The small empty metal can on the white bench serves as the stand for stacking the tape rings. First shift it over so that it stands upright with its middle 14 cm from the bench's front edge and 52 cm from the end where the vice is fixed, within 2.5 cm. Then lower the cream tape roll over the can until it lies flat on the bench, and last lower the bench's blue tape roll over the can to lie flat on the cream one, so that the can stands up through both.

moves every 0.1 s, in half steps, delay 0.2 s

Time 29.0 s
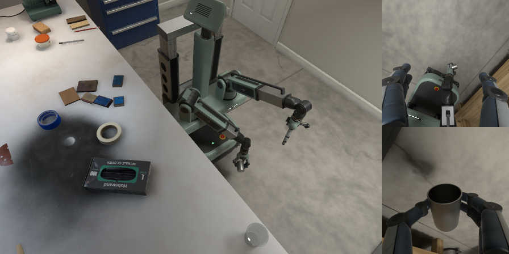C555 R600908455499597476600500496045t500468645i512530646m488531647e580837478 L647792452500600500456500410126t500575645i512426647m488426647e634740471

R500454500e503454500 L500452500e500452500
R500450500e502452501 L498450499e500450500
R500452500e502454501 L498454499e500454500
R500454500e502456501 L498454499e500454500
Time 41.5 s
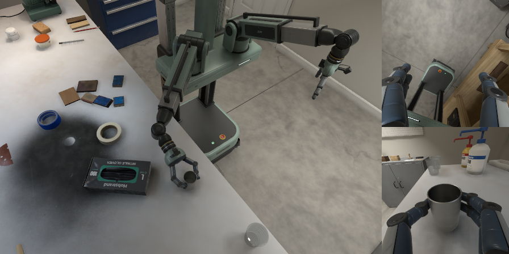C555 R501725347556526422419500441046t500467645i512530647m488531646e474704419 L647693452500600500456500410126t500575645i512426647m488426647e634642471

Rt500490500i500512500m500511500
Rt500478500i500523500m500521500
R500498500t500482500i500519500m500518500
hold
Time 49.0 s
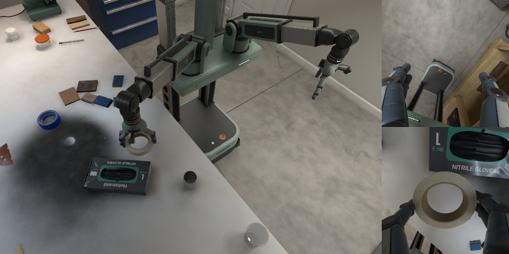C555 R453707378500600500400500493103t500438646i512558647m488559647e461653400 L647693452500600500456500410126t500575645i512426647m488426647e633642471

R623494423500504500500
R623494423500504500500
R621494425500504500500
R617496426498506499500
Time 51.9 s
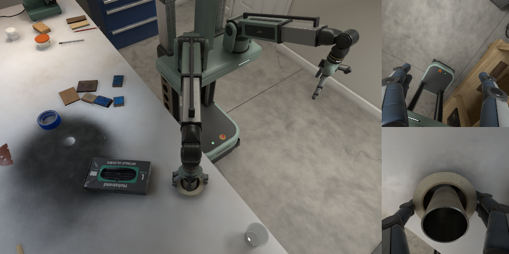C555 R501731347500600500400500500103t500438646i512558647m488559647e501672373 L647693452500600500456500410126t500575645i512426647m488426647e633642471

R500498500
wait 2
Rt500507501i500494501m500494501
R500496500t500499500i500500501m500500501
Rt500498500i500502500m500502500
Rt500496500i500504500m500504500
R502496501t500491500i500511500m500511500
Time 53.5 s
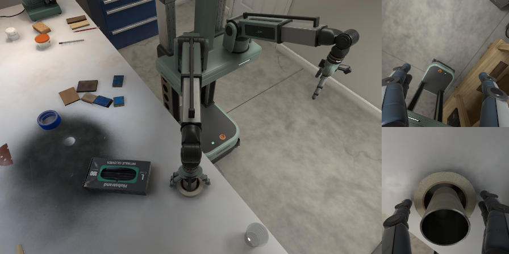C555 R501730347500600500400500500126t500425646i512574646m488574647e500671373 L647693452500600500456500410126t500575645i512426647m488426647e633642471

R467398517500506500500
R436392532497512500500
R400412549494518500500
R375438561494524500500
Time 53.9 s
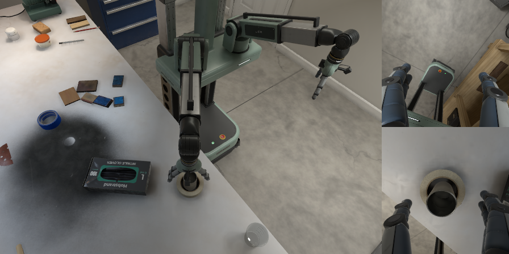C555 R496715349500600499400500502126t500425646i512574646m488574647e497659375 L647693452500600500456500410126t500575645i512426647m488426647e633642471

R361468568494526500500
R355486572493528502500
R353498572493528502500
R353502572492528504500
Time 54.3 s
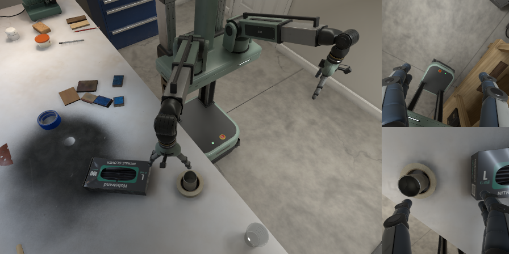C555 R475708360500600495401501516126t500425646i512574646m488574647e479653387 L647693452500600500456500410126t500575645i512426647m488426647e634642471

R353504572492528504500
R353504572492528504500
R353504572493528505500
R353502572493530505500
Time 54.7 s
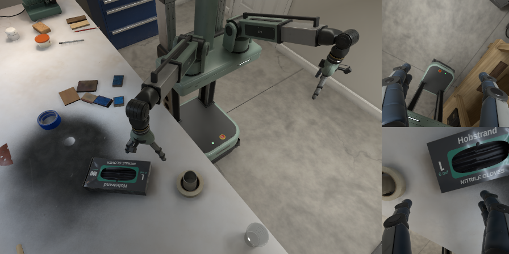C555 R450708371497600490405501532126t500425646i512574646m488574647e460654400 L647693452500600500456500410126t500575645i512426647m488426647e634642471

R353504572493530505500
R354504573493528505500
R355504572493528505500
R354502570493528505500
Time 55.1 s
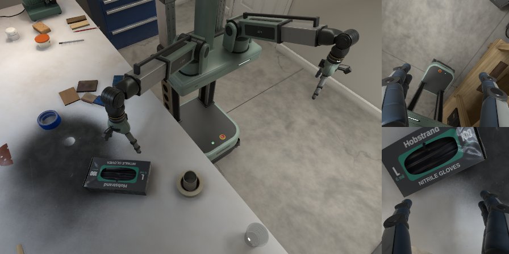C555 R426709383494599487412501547126t500425646i512574646m488574647e442655411 L647693452500600500456500410126t500575645i512426647m488426647e633642471

R353502572495528506500
R353504572495528506500
R354504573495528506500
R354504570495528506500
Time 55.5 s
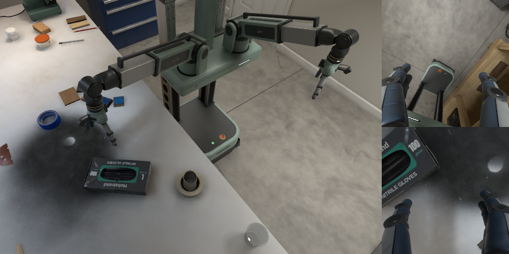C555 R401710394489598485420500561126t500425646i512574646m488574647e424656422 L647693452500600500456500410126t500575645i512426647m488426647e634642471

R354504570495530506500
R354504570494530508500
R355504572494528508500
R355502572495528509500
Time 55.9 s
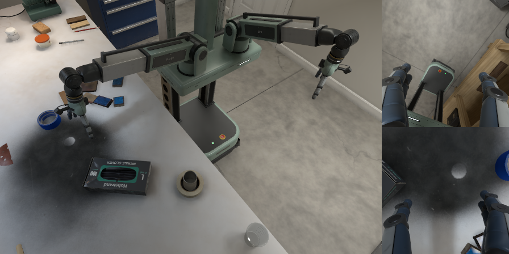C555 R376711406484597484432501573126t500425646i512574646m488574647e405657431 L647693452500600500456500410126t500575645i512426647m488426647e634642471

R355504572496528507500
R358506568496528507500
R369512565496526507500
R384516556496522507500
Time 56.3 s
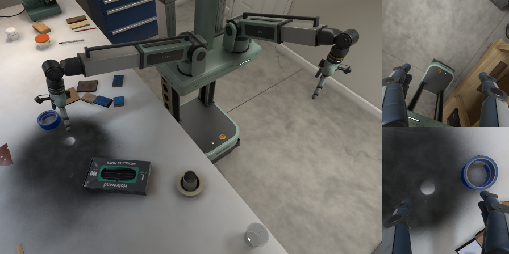C555 R352712417478596484444501583126t500425646i512574646m488574647e387658440 L647693452500600500456500410126t500575645i512426647m488426647e634642471

R410520544498518506500
R436522532499512504500
R463520519500508503500
R484514510
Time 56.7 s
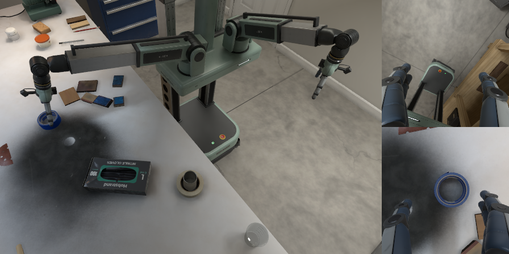C555 R335716425474595486453501588126t500425646i512574646m488574647e374661445 L647693452500600500456500410126t500575645i512426647m488426647e633642471

hold
hold
hold
hold
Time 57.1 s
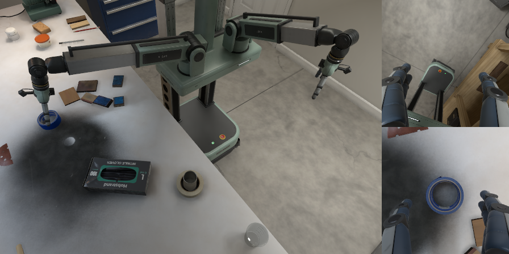C555 R333718426473595486455500589126t500425646i512574646m488574647e372663446 L647693452500600500456500410126t500575645i512426647m488426647e633642471

hold
hold
hold
R504496498
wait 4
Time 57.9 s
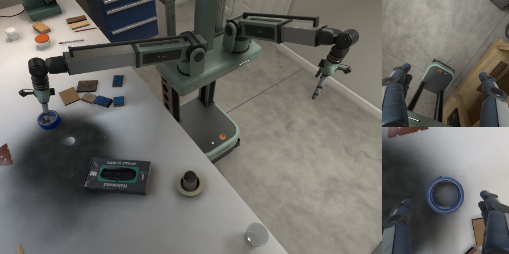C555 R333718426473595486455500589126t500425646i512574646m488574647e372663446 L647693452500600500456500410126t500575645i512426647m488426647e633642471

R498514499t500505500i500494500m500495500
R497530497
R494548498i500495500
R494556498t500503500i500495500m500497500
R494550498t500503500m500496500
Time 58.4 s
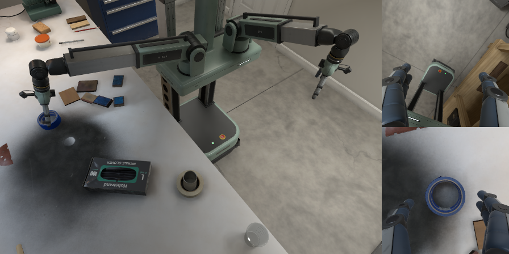C555 R333722426473595486455500589122t500430646i512568647m488569647e372667445 L647693452500600500456500410126t500575645i512426647m488426647e633642471

R497540497t500503500
R498522499t500499500m500501500
Rt500504501i500496501m500497501
Rt500501500i500499500m500499500
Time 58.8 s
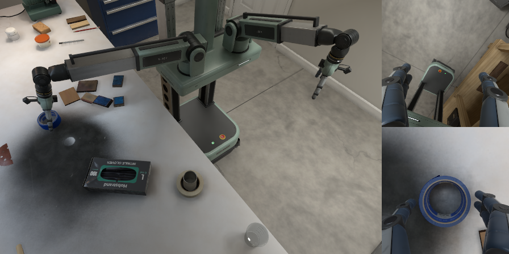C555 R332729425473595486455500589115t500433646i512564647m488565647e371673445 L647693452500600500456500410126t500575645i512426647m488426647e633642471

Rt500507501i500495501m500494501
Rt500500499i500502499m500500499
hold
Rt500508499i500491499m500492499
R501498498t500511500i500489500m500490500
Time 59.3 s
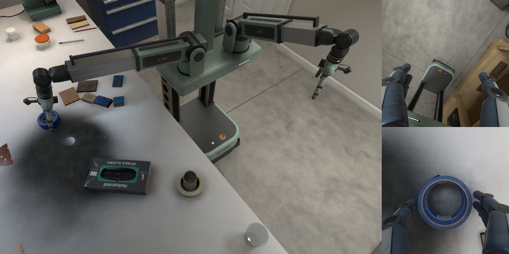C555 R332730425473595486455500589110t500435646i512563647m488563647e371674445 L647693452500600500456500410126t500575645i512426647m488426647e633642471

Rt500511500i500488500m500489500
Rt500507500i500488500m500489500
R503498500t500505500i500488500m500489500
Rt500502500i500499500m500489500
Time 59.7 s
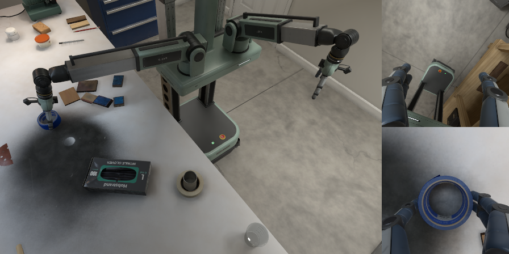C555 R331730425473595486455500589091t500445646i512552646m488553647e371674445 L647693452500600500456500410126t500575645i512426647m488426647e633642471

Rt500501500i500497500m500498500
Rt500509501i500492500m500493500
Rt500515501i500487500m500488500
Rt500517501i500486500m500487500
hold
R502490501
R502478501i500486500
R504454498
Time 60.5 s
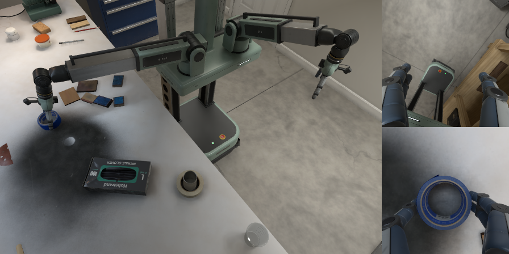C555 R332730425473595486455500589090t500443645i512550646m488550647e371674445 L647693452500600500456500410126t500575645i512426647m488426647e633642471

R511430496
R530408486i500486500
R553398477
R581406464
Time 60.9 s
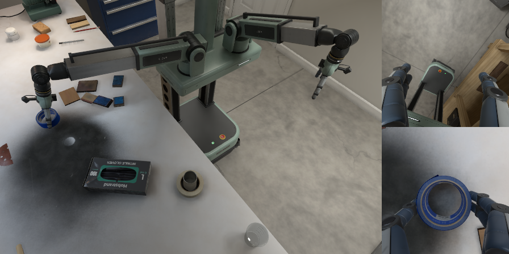C555 R332723425473595486455500589090t500443646i512550646m488550647e372666444 L647693452500600500456500410126t500575645i512426647m488426647e633642471

R604424455
R621450447500498500500t500517500
R629470444
R631484441m500487499
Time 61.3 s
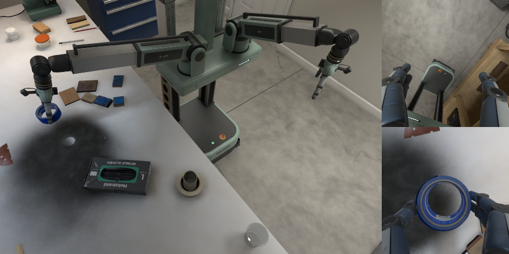C555 R345709419473595486455500589089t500443646i512550647m488550647e386655439 L647693452500600500456500410126t500575645i512426647m488426647e633642471

R634490441500498500500
R634494441
R634496441i500485500
R635496439
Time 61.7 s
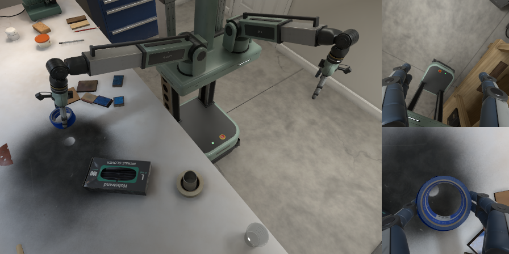C555 R367706409472595486454500589089t500444645i512550647m488550647e406654432 L647693452500600500456500410126t500575645i512426647m488426647e633642471

R635496439498498499500
R634496441
R634496441
R634496441500498500500
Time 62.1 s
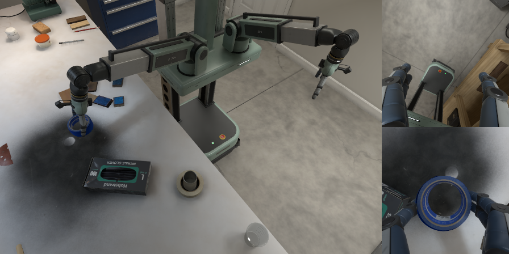C555 R389706399472595485453500588089t500444645i512550647m488550647e425654425 L647693452500600500456500410126t500575645i512426647m488426647e633642471

R634496441
R634496441
R633494439501498498500
R633494439
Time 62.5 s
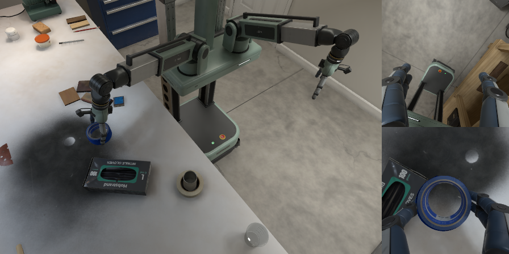C555 R411705389472595485453500588089t500444645i512550647m488550647e443654418 L647693452500600500456500410126t500575645i512426647m488426647e633642471

R634494441
R634496441498498499500
R634496441
R634496441
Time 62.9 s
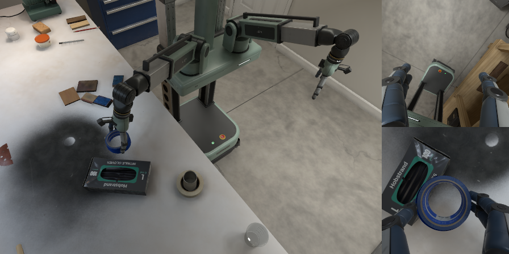C555 R433705379473595486452499588089t500444645i512550647m488550647e461654410 L647693452500600500456500410126t500575645i512426647m488426647e633642471

R634496441500498500500
R634496441
R634496441
R634496441
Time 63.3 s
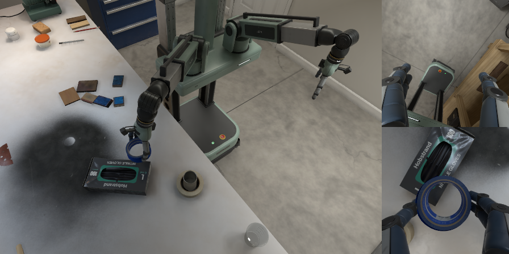C555 R455705369473595485451500587089t500444645i512550647m488550647e479653401 L647693452500600500456500410126t500575645i512426647m488426647e633642471

R634496441500498497500
R631496441
R626498444
R615500448500498500500
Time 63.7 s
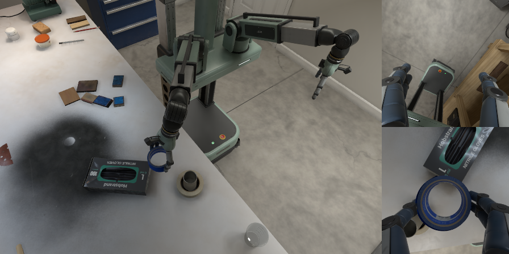C555 R477704360473595485451500587089t500444645i512550647m488550647e497653392 L647693452500600500456500410126t500575645i512426647m488426647e633642471

R601504455
R579506465
R560508475
R536506486
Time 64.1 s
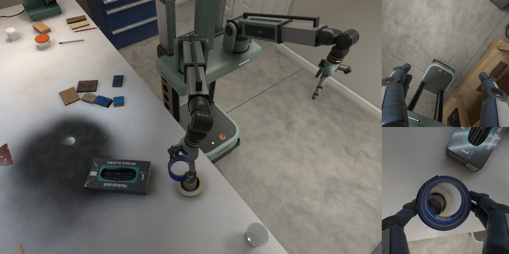C555 R495705351473595485450500587089t500444645i512550647m488550647e511653384 L647693452500600500456500410126t500575645i512426647m488426647e633642471

R519506493
hold
hold
hold
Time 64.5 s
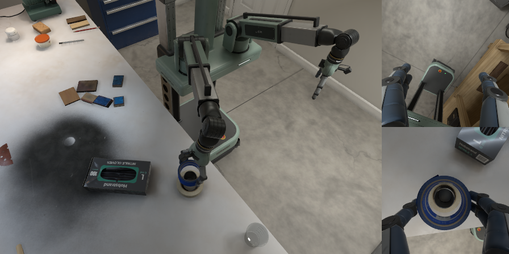C555 R501706348473595485450500587089t500444645i512550647m488550647e515654382 L647693452500600500456500410126t500575645i512426647m488426647e633642471

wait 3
R499498502
hold
hold
R499504502
R499514502
R500532500
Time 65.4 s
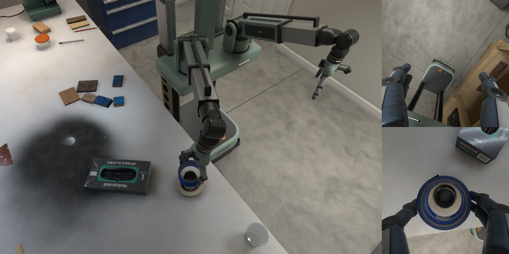C555 R501707348473595485450500587089t500444645i512550647m488550647e515654382 L647693452500600500456500410126t500575645i512426647m488426647e633642471

R500550500
R500562500
R500566500
R500558500
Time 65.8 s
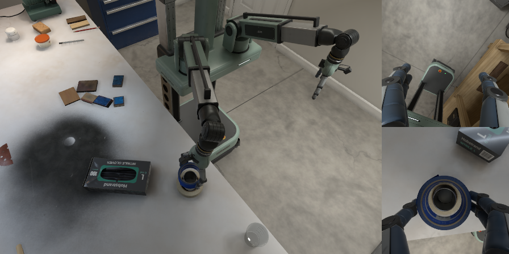C555 R501714348473595485450500587089t500444645i512550647m488550647e515661382 L647693452500600500456500410126t500575645i512426647m488426647e633642471

R502546501
R502528501
R502516501
hold
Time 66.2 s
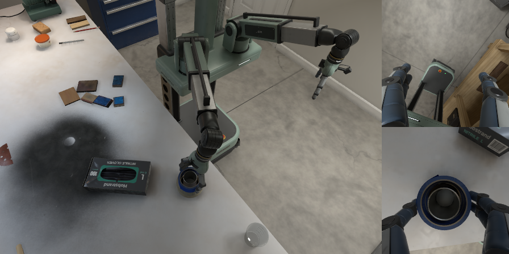C555 R501723348473595485450500587089t500443645i512550647m488550646e515668382 L647693452500600500456500410126t500575645i512426647m488426647e633642471

hold
hold
Ri500486500m500487500
R500496500t500510502i500493501m500494501
Rt500495502i500508502m500509502
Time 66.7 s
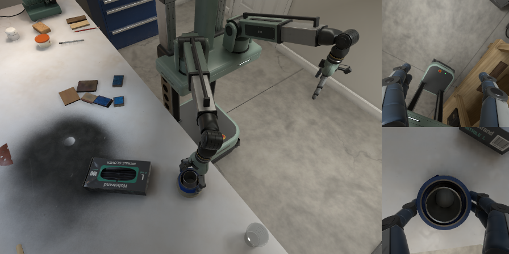C555 R501724348473595484450500587090t500443645i512550647m488550647e515669383 L647693452500600500456500410126t500575645i512426647m488426647e633642471

R499494502t500488501i500518500m500518500
R499486502t500487500i500519499m500519499
R499472502t500488498m500512498
R502448501t500494499i500505499m500505499
R502424501t500498499
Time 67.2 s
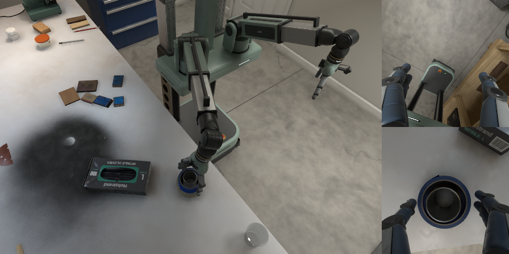C555 R501722348473595484450500587121t500431646i512569647m488568647e514667383 L647693452500600500456500410126t500575645i512426647m488426647e633642471

R500398506
R498380514t500501500
R496380539
R493394564
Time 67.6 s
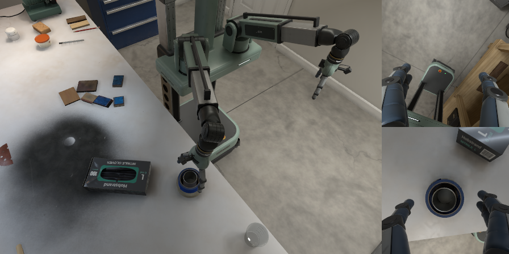C555 R501707349473595484450500587123t500429645i512569647m488570646e515655383 L647693452500600500456500410126t500575645i512426647m488426647e633642471

R492428587
R489460596
R492484587
R493496570
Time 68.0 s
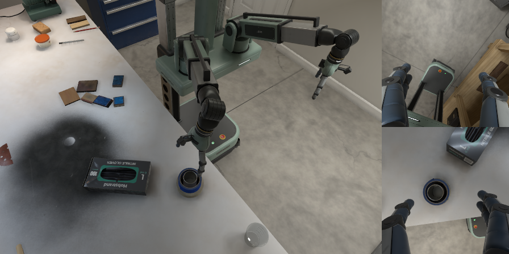C555 R500694361473595484450500587123t500429645i512569647m488570646e513644394 L647693452500600500456500410126t500575645i512426647m488426647e633642471

R497498544
R498498524
hold
R499498504
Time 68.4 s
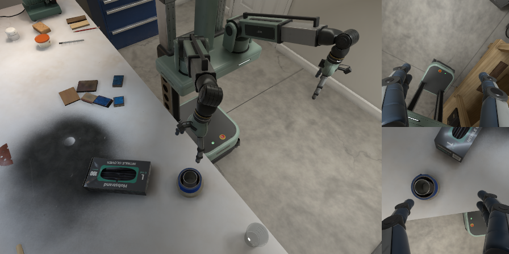C555 R499693370473595484450500587123t500429645i512569647m488570646e512644403 L647693452500600500456500410126t500575645i512426647m488426647e633642471

hold
hold
hold
hold
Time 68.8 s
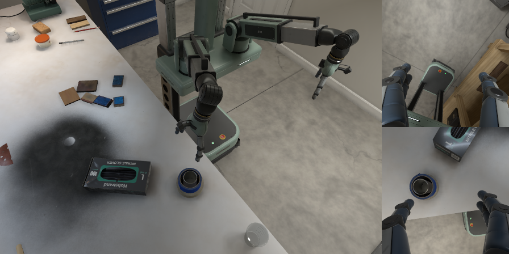C555 R499693371473595485450500587123t500429645i512569647m488570646e512644403 L647693452500600500456500410126t500575645i512426647m488426647e633642471

hold
hold
hold
hold
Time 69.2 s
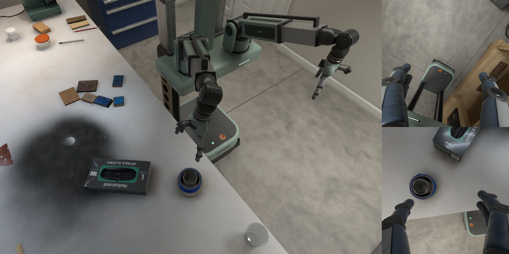C555 R499693371473595485450500587123t500429645i512569647m488570646e512644403 L647693452500600500456500410126t500575645i512426647m488426647e633642471

done
